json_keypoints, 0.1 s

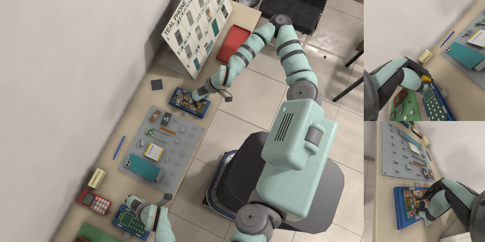R 445 -136 33, 3 3 -100, 75 67 4, 3, tips 15 27 89, 16 49 90, 5 37 62. L 464 340 120, 0 0 -100, -100 -1 0, 5, tips 12 -30 104, 21 -48 105, 5 -48 105. Base. Camera 302 305 1257, 13 -26 -96, -90 -44 0
{"right": {"points": [440.8, -139.1, 152.5, 436.2, -143.4, 32.2, 453.5, -127.9, 33.2], "thumb": [14.9, 27.1, 89.1], "index": [15.5, 49.2, 89.6], "middle": [5.2, 36.6, 61.6]}, "left": {"points": [463.4, 339.4, 239.7, 451.4, 339.7, 119.6, 476.2, 339.9, 119.7], "thumb": [12.4, -30.3, 104.5], "index": [20.6, -47.5, 105.4], "middle": [5.0, -47.9, 105.1]}, "base": [0.0, 0.0, 0.000]}

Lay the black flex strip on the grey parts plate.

{"right": {"points": [440.7, -138.3, 153.4, 435.4, -144.8, 33.0, 452.5, -123.8, 34.1], "thumb": [14.5, 25.1, 91.0], "index": [14.7, 54.2, 91.8], "middle": [5.3, 36.6, 62.4]}, "left": {"points": [463.3, 339.4, 239.7, 453.8, 339.6, 119.7, 473.8, 339.8, 119.8], "thumb": [15.8, -48.4, 97.5], "index": [17.1, -34.6, 100.2], "middle": [4.8, -41.1, 102.1]}}
